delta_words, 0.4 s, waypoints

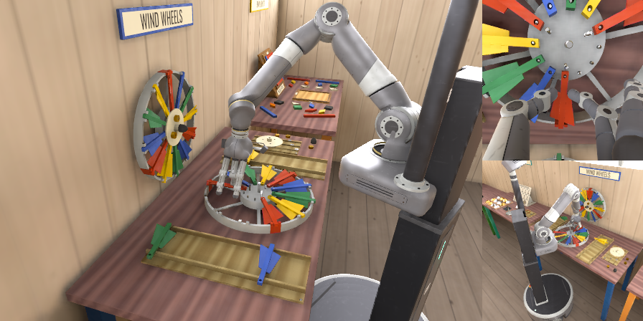R 0 639 1093, -4 100 -2, -28 -3 -96, 18, tips 0 -21 175, 30 114 166, 0 20 178, -30 115 165. Base. Camera 1520, 1 46 89, 100 -2 0

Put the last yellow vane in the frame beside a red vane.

R right 10 up 45 away 58 cw 18 tipright 1 open 1t500500500i500511491m500500500r500509493 B500500500
